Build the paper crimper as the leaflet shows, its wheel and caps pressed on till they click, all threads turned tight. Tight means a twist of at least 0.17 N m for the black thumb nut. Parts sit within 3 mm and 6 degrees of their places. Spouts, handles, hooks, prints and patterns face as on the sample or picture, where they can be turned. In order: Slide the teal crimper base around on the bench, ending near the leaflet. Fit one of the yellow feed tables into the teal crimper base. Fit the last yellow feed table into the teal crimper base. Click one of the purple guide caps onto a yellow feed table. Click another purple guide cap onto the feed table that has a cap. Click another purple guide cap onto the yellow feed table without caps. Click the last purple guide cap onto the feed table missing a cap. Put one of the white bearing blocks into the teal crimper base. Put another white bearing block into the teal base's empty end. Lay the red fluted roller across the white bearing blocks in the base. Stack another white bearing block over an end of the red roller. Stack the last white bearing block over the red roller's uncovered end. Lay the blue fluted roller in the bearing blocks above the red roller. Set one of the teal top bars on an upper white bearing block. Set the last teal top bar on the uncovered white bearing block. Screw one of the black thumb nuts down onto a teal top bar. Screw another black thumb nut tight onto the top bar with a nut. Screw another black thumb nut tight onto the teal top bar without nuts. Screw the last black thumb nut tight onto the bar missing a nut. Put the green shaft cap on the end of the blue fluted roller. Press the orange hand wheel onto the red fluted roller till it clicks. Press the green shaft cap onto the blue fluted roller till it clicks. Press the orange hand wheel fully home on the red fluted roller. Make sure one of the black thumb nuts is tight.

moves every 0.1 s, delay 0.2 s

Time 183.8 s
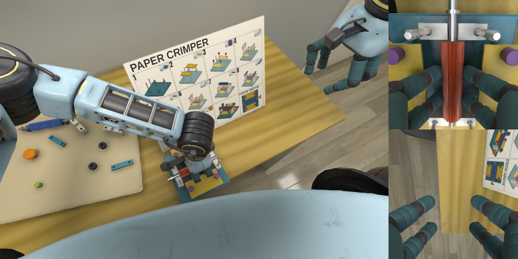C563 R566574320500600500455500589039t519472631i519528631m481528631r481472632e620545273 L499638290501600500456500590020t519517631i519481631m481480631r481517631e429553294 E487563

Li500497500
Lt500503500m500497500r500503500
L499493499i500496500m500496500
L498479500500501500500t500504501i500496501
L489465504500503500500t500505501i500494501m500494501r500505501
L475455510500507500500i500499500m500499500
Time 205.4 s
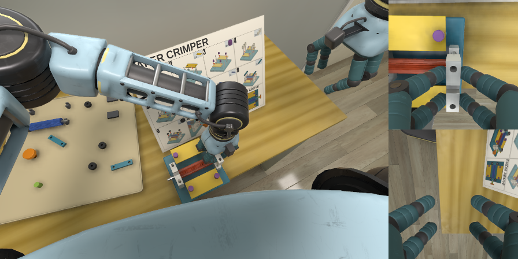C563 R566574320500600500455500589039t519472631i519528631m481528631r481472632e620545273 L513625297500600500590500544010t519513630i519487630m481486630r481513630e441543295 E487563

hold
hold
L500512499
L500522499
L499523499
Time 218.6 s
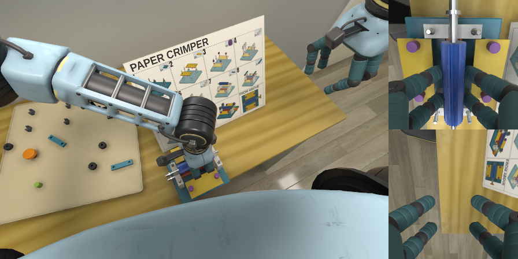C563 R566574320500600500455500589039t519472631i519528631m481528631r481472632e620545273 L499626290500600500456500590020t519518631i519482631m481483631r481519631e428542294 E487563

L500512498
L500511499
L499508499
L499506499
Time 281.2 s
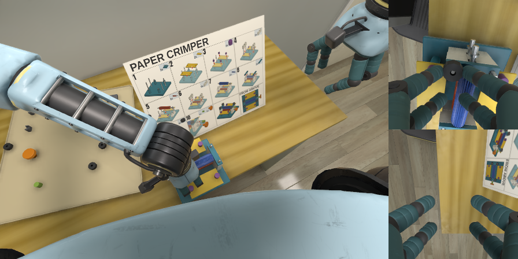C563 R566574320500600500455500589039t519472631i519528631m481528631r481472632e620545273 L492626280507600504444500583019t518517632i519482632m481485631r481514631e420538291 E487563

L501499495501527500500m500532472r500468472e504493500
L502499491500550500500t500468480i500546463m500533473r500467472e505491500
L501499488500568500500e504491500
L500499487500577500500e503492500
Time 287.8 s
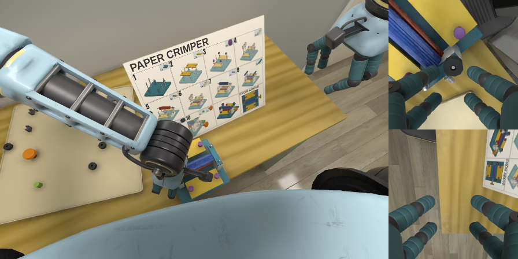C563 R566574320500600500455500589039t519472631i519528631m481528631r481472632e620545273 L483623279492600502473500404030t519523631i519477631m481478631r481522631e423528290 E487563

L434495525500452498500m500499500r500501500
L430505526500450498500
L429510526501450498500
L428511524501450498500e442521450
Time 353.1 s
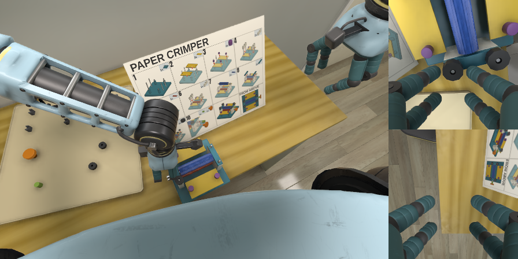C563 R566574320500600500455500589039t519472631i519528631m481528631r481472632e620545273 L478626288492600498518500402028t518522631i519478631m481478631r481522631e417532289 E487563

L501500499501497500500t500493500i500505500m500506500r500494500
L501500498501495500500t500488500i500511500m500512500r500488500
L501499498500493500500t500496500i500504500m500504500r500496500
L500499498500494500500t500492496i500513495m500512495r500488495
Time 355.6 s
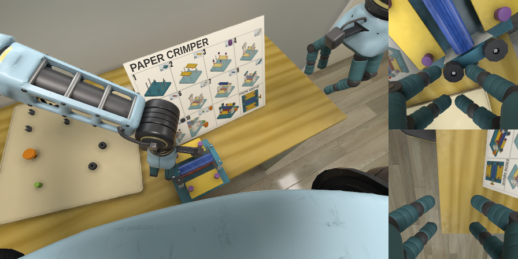C563 R566574320500600500455500589039t519472631i519528631m481528631r481472632e620545273 L478626290492600501489500401025t520521630i519479631m481490627r481511627e417532289 E487563

L500471499m500495502r500505502
L499467498m500497501
L499473498r500502500
hold
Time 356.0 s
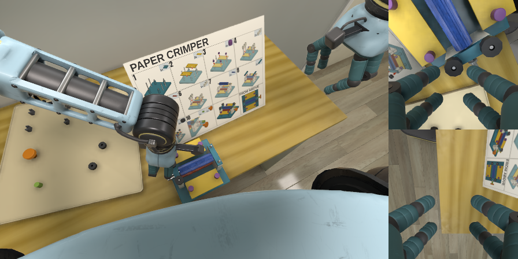C563 R566574320500600500455500589039t519472631i519528631m481528631r481472632e620545273 L478622290492600501489500401029t519523631i519477631m481479631r481521631e416529288 E487563

Lm500499500r500501500
hold
hold
hold
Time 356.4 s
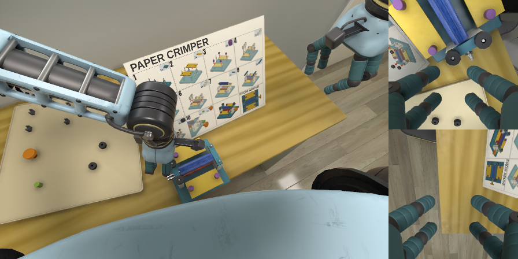C563 R566574320500600500455500589039t519472631i519528631m481528631r481472632e620545273 L478615290492600501489500401029t519523631i519477631m481478631r481523631e414526287 E487563

B497497505
B488490519
B477480537
B471475546
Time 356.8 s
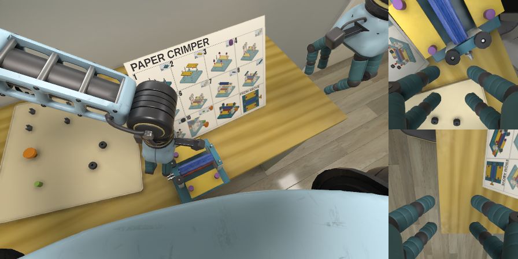C563 R566574320500600500455500589039t519472631i519528631m481528631r481472632e620545273 L478615289492600501489500401029t519523631i519477631m481477631r481523631e415526286 E487563

B473477542
B483485527
hold
hold
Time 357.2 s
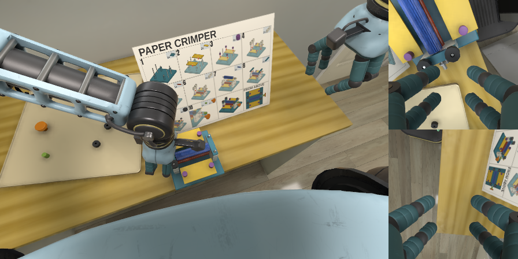C563 R566574320500600501455499589039t519472631i519528631m481528631r481472632e619545274 L478615290491600501489500401029t519523631i519477631m481477631r481523631e413526290 E487563

hold
hold
hold
hold
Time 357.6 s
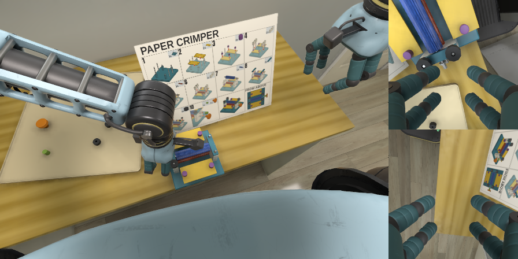C563 R566574320501600500455501589039t519472631i519528631m481528631r481472632e621545272 L478615289492600500489499401029t519523631i519477631m481477631r481523631e415526285 E487563

hold
hold
hold
hold
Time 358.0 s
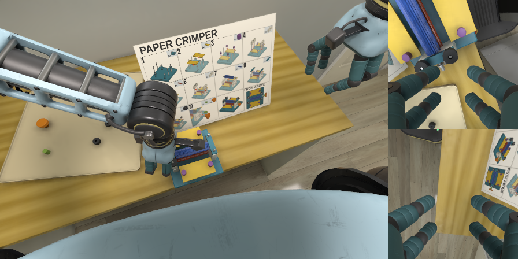C563 R566574320500600500455500589039t519472631i519528631m481528631r481472632e620545273 L478615290492600501489500401029t519523631i519477631m481477631r481523631e414526287 E487563

hold
hold
E509500
E533500
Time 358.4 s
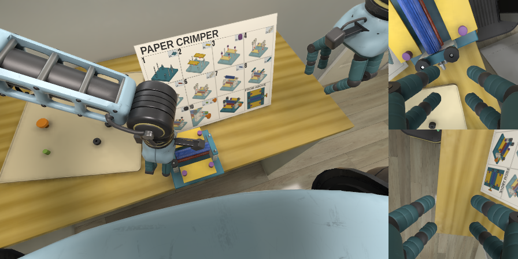C563 R566574320500600500455500589039t519472631i519528631m481528631r481472632e620545273 L478615289492600501489500401029t519523631i519477631m481477631r481523631e414526286 E487563

E565500
E594500
E605500
E596500
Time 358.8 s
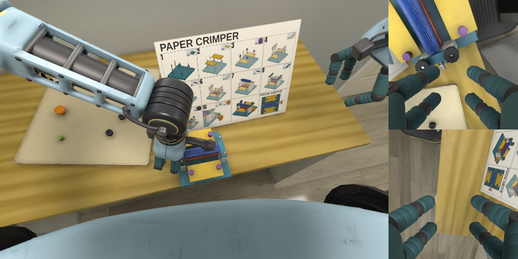C563 R578574309500600500469500595039t519472631i519528631m481528631r481472632e624545254 L487615292492600502474500404029t519523631i519477631m481477631r481523631e423526299 E496563

E566500
hold
hold
hold
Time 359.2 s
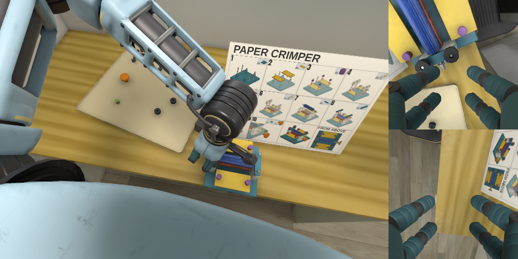C563 R599574277500600500504500600039t519472631i519528631m481528631r481472632e623545209 L507615292493600505442500419029t519523631i519477631m481477631r481523631e450526321 E516563

hold
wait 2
L493503508500486500500t500502500i500498500m500498500r500502500
L487507516500473500500
L482510523500461500500
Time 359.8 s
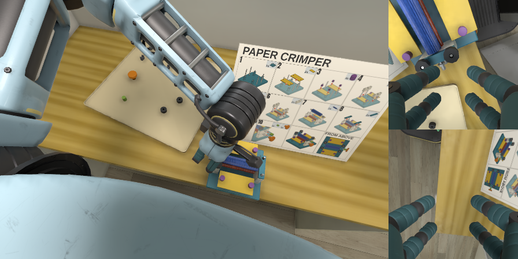C563 R601574272500600500509500600039t519472631i519528631m481528631r481472632e622545203 L510615292493600505438500422029t519523631i519477631m481477631r481523631e454526323 E519563

L479511526500456500500
L478511526500454500500
L478511527501454500500e472504502
L478511526501454500500e472504501
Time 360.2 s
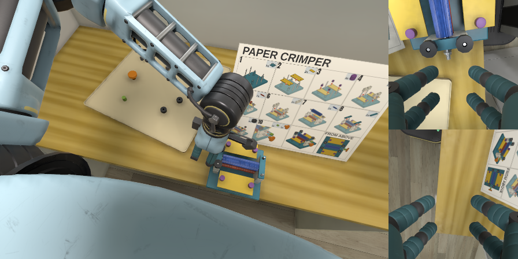C563 R601574272500600500509500600039t519472631i519528631m481528631r481472632e622545203 L506617298492600502467499406033t519525631i519475631m481475631r481524631e448528324 E519563

L479511527501454500500e473504500
L479511527500453500500e474505499
L478511527500453500500
L478511527500453500500
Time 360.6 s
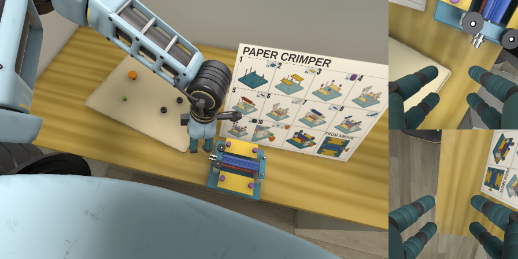C563 R601574272500600500509500600039t519472631i519528631m481528631r481472632e622545203 L500621306492600498516500401033t519525631i519475631m481475631r481525631e439529325 E519563

L478511526501454500500e471513498
L478511526501454501500e470519498
L478511527501454501500
L478511527500454500500e470522495
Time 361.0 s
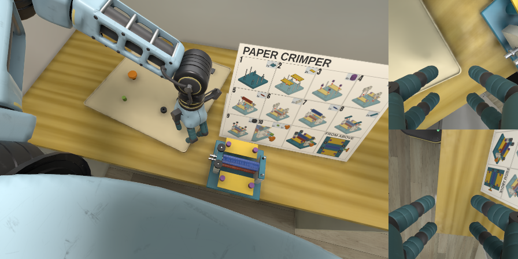C563 R601574272500600500509500600039t519472631i519528631m481528631r481472632e622545203 L494624313494600495557499418033t519525631i519475631m481475631r481525631e430531324 E519563

L478512527500454500500e470520493
L478512526500454500500e475517493
L478512526500453500500
L479511526501453500500
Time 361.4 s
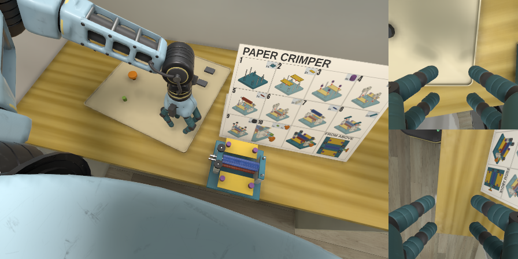C563 R601575272500600500509500600039t519472631i519528631m481528631r481472632e622545203 L487628323497600492592499460033t519525631i519475631m481475631r481525631e421538323 E519563

L479511527501453500500e480515492
L478511527500454501500e479516491
L478511526500454501500e483515492
L479511525500455501500e486510493
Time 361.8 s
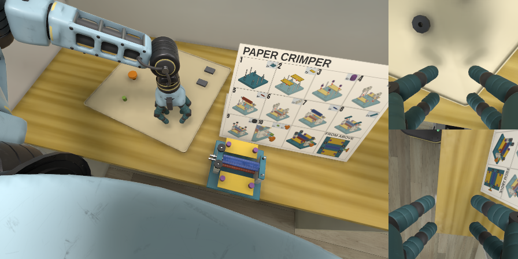C563 R601574272500600500509500600039t519472631i519528631m481528631r481472632e622545203 L482631330501600491600499504033t519525631i519475631m481475631r481525631e414542320 E519563

L481510523501457500500e489506494
L486507517501469500500
L491504510
hold
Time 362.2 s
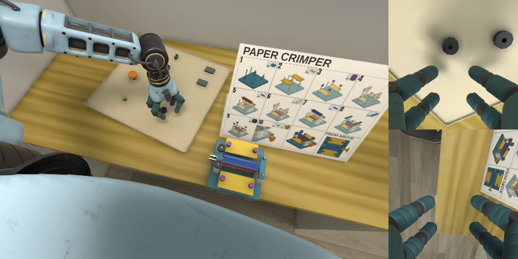C563 R601574272500600500509500600039t519472631i519528631m481528631r481472632e622545203 L475635339505600493583500555033t519525631i519475631m481475631r481525631e409546318 E519563

hold
L499500500500499500500
hold
hold
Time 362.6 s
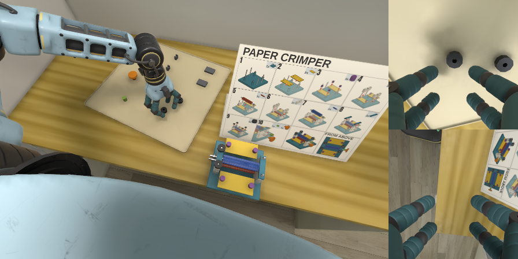C563 R601575272500600500509500600039t519472631i519528631m481528631r481472632e622545203 L472637342506600494574500568033t519525631i519475631m481475631r481525631e407546317 E519563

hold
hold
L500499499
L501499499
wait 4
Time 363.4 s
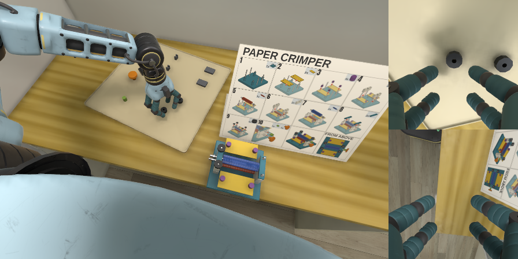C563 R601575272500600500509500600039t519472631i519528631m481528631r481472632e622545203 L473637342506600494573500568033t519525631i519475631m481475631r481525631e408546317 E519563

L500506499500501500500
L500513499
L500521499
L500524500
L499521500
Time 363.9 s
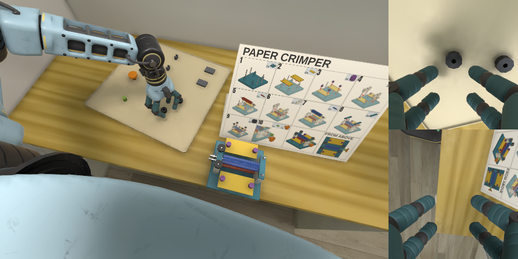C563 R601575272500600500509500600039t519472631i519528631m481528631r481472632e622545203 L473638342506600494574500567033t519525631i519475631m481475631r481525631e408547318 E519563

L499514499t500495500i500505500m500505500r500495500
L499508499i500509500
Lt500495500i500504500m500505500
Lt500495500i500504500m500505500r500495500
